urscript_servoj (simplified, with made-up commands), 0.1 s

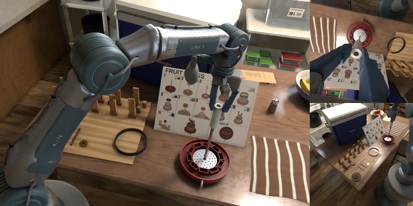R joints 57 34 67 0 79 -41, 376 -535 1101, 0 0 -100, 28 96 0, 27. Torso joints 143. Base. Camera -299 -365 1706, 74 4 -67, 7 -100 2
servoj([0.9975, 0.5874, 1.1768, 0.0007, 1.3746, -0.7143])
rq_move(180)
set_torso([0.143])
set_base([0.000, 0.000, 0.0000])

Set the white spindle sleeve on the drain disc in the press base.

servoj([0.9977, 0.5878, 1.1938, 0.0002, 1.3570, -0.7144])
rq_move(254)
